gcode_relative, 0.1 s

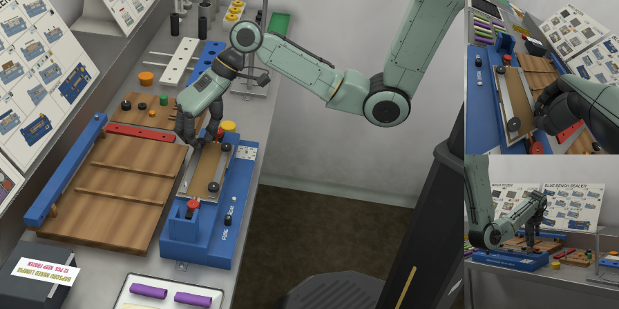R 379 345 98, -1 0 -100, 16 99 0, 14, tips 20 39 148, 31 72 150, 8 71 149, -13 52 68. Base. Camera -379 912 855, 57 -50 -65, -63 -77 4

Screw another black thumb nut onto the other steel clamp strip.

G91 G1 X0.1 Y-0.7 Z0.4 A-0.1 B-0.1 C-4.5 S0.0
